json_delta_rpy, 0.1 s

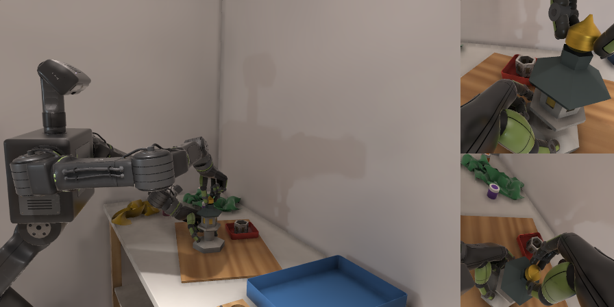R 502 37 187, -2 2 -100, 67 75 0, 23, tips 15 28 124, 24 66 126, 6 67 125, -10 40 66, -22 39 59. L 493 58 39, 40 -55 -74, -81 -58 -1, 46, tips 23 -5 124, 18 -89 126, 6 -44 73, -10 -41 65, -22 -39 58. Base. Camera 394 -1138 569, 15 97 -18, 99 -14 3

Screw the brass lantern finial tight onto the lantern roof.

{"right": {"position": {"x": -0.9, "y": 0.5, "z": 0.1}, "rotation": {"roll": 0.2, "pitch": 0.4, "yaw": -2.4}, "grip": 0.16, "thumb": {"thumb_x": 1.1, "thumb_y": 4.8, "thumb_z": -1.8}, "index": {"index_x": -0.1, "index_y": -5.7, "index_z": -0.8}, "middle": {"middle_x": 0.0, "middle_y": -5.1, "middle_z": -1.0}, "little": {"little_x": 0.9, "little_y": 0.0, "little_z": -1.0}}, "left": {"grip": 0.45}}
